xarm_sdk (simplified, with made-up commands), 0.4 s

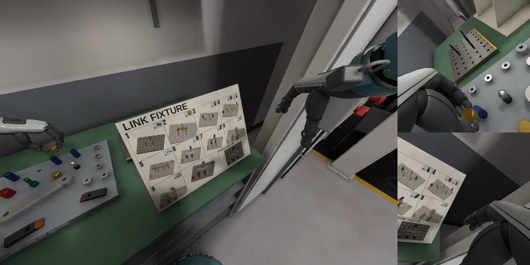R 405 -208 278, 0 0 -100, 100 0 0, 96, tips 15 -12 123, 21 106 124, 4 106 125. L 453 536 111, 0 1 -100, -69 73 1, 17, tips 15 -30 124, 21 -63 125, 4 -61 126. Base. Camera 162 2 476, 72 2 -69, 3 -100 0
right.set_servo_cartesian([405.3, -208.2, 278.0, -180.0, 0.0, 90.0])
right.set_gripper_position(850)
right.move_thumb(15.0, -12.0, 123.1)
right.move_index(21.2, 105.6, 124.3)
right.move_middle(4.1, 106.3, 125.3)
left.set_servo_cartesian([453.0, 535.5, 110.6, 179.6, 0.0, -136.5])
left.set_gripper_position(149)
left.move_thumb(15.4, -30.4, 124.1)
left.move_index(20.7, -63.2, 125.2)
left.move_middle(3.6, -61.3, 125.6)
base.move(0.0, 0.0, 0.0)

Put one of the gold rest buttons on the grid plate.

right.set_servo_cartesian([405.4, -208.3, 278.0, -180.0, 0.0, 90.0])
left.set_servo_cartesian([506.5, 441.6, 111.4, 179.9, 0.0, -136.5])
left.set_gripper_position(18)
left.move_thumb(16.1, -39.8, 121.3)
left.move_index(20.9, -56.1, 123.2)
left.move_middle(3.8, -56.5, 123.4)
base.move(-0.1, 0.1, 0.0)
